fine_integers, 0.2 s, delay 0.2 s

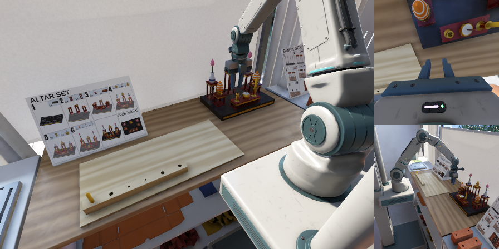R 558 -117 195, 1 -1 -100, -13 -99 0, 29. Base. Camera -99 413 587, 74 -30 -60, -41 -91 -6
55838,-11710,19515,31295,-2101,92,2930,0,0,0

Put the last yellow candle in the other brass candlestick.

52813,-1328,18590,31381,-1795,38,2931,-1,2,0
